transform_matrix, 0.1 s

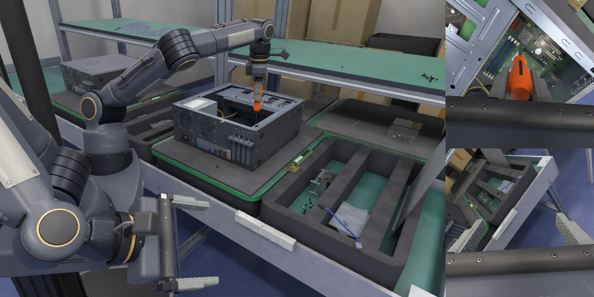R 351 -386 307, 83 32 -47, 5 -87 -50, 110. L 583 271 325, 3 4 -100, -18 -98 -4, 32. Camera 334 -728 672, 11 87 -49, 99 -12 2
right matrix: 0.560 0.053 0.827 0.351 -0.386 -0.866 0.317 -0.386 0.733 -0.497 -0.465 0.307; gripper: 0.110
left matrix: 0.982 -0.184 0.030 0.583 -0.185 -0.982 0.036 0.271 0.023 -0.041 -0.999 0.325; gripper: 0.032

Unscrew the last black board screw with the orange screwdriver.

right matrix: 0.560 0.053 0.827 0.351 -0.386 -0.867 0.317 -0.385 0.733 -0.496 -0.465 0.307
left matrix: 0.983 -0.182 0.031 0.583 -0.183 -0.983 0.031 0.271 0.025 -0.036 -0.999 0.321; gripper: 0.000
